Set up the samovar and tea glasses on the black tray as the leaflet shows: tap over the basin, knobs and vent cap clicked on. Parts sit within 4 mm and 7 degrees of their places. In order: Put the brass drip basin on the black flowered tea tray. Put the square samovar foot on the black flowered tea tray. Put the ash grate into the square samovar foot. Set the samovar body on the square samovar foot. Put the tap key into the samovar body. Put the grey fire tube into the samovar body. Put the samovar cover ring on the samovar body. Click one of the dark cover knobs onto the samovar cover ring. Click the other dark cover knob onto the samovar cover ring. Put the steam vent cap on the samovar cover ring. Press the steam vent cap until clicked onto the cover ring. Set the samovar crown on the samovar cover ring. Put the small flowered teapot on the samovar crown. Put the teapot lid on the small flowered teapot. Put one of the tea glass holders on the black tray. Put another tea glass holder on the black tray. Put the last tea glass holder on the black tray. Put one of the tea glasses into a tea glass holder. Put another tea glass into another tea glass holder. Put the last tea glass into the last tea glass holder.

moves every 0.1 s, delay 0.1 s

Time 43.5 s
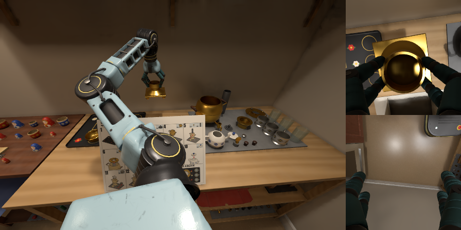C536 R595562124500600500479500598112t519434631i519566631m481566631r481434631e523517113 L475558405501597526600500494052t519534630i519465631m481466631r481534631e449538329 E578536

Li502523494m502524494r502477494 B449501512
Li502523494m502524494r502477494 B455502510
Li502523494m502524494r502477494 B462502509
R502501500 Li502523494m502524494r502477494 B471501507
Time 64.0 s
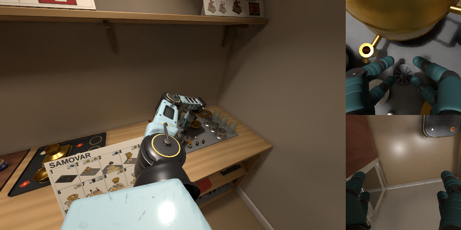C536 R595562124500600500479500598112t519434631i519566631m481566631r481434631e519517112 L519642414458590514531500595028t519522631i519478631m481479631r481521631e496563352 E578536

Lt500499500i500501500
hold
L500505500
L500516500
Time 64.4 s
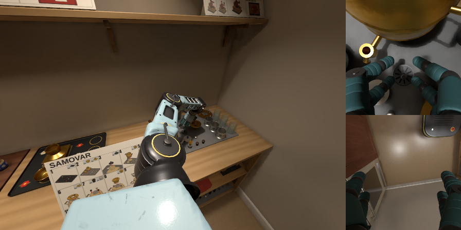C536 R595562124500600500479500598112t519434631i519566631m481566631r481434631e520517112 L519642414459590514531500595027t519521631i519478631m481478631r481521631e496563352 E578536

L500524500
L500527500499500499500
L500522500
hold
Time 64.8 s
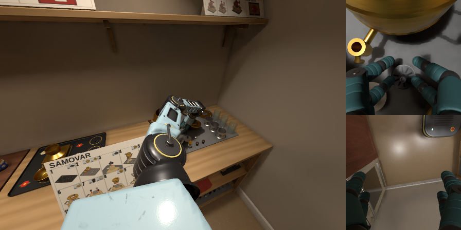C536 R595562124500600500479500598112t519434631i519566631m481566631r481434631e519517112 L519649414459590513531500595026t519521631i519479631m481478631r481521631e500566352 E578536

L499505499
hold
Lt500495500i500505500m500506500r500494500
hold
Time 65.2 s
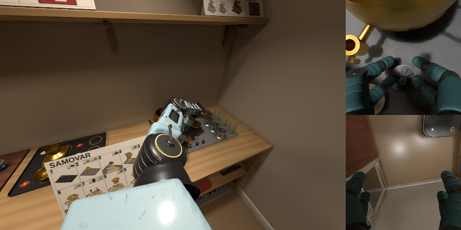C536 R594562124500600500479500598112t519434631i519566631m481566631r481434631e519517112 L519652414459590513531500595026t519521631i519479631m481478631r481521631e501568351 E578536

Lt500495500i500505500
Lt500495500i500505500m500506500r500494500
Lt500495500i500505500m500506500r500494500
Lt500495500i500505500m500506500
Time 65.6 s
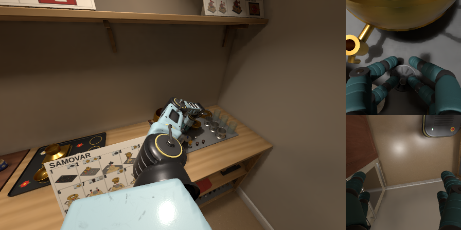C536 R595562124500600500479500598112t519434631i519566631m481566631r481434631e519517112 L519652414459590513531500595014t519515631i519485631m481485631r481514631e501568351 E578536

Lt500495500i500505500m500506500r500494500
Lt500495500i500505500m500501499r500499499
Lt500495500i500505500m500500499
Lt500495500i500505500
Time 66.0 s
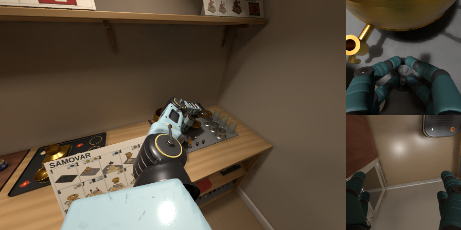C536 R595562124500600500479500598112t519434631i519566631m481566631r481434631e519517112 L519652414459590513531500595002t519509631i519490631m481487632r481513632e501568351 E578536

L500495500t500498500i500503500m500502499r500498499
L500487499t500497498i500506497m500509497r500491497
L499479499t500492495i500514493m500517493r500483493
L499474499t500487492i500521487m500525488r500476488
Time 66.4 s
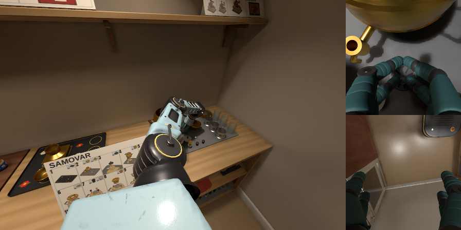C536 R594562124500600500479500598112t519434631i519566631m481566631r481434631e519517112 L519650414459590513531500595000t519506631i519493631m481488631r481512631e501567351 E578536

L499478499t500492496i500513493m500516493r500484493
L499486499t500499500i500502499m500506498r500495498
Lt500501500i500501499
Li500501499
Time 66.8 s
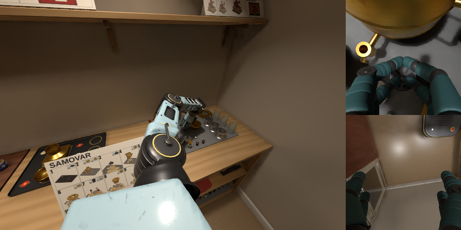C536 R595562124500600500479500598112t519434631i519566631m481566631r481434631e520517112 L519643414459590513531500595000t519506630i519493630m481488631r481512631e497564352 E578536

hold
hold
L499487499
L499474499i500502499
L497457499
